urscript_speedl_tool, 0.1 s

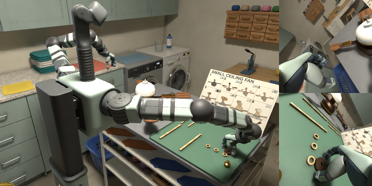R 433 696 823, 0 100 0, -24 0 97, 50, tips 13 8 105, 20 71 105, 5 70 105, -8 34 55. L -198 430 1366, 0 100 0, -59 0 -81, 48, tips 13 -9 104, 17 -70 106, 4 -70 105, -10 -71 103. Base. Camera 712, -1 42 91, 100 1 0

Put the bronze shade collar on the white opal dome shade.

speedl(in_tool([0.000, 0.000, 0.000, 0.00, 0.00, 0.00]), a=5) # right
rq_move(121) # right
set_thumb([0.000, 0.030, 0.000]) # right
set_index([0.000, -0.030, 0.000]) # right
set_middle([0.000, -0.041, 0.000]) # right
set_ring([0.000, 0.000, 0.000]) # right
speedl(in_tool([0.000, 0.000, 0.000, 0.00, 0.00, 0.00]), a=5) # left
rq_move(103) # left
set_thumb([0.000, 0.000, 0.000]) # left
set_index([0.000, 0.000, 0.000]) # left
set_middle([0.000, 0.000, 0.000]) # left
set_ring([0.000, 0.000, 0.000]) # left
set_base([0.000, 0.000, 0.00])
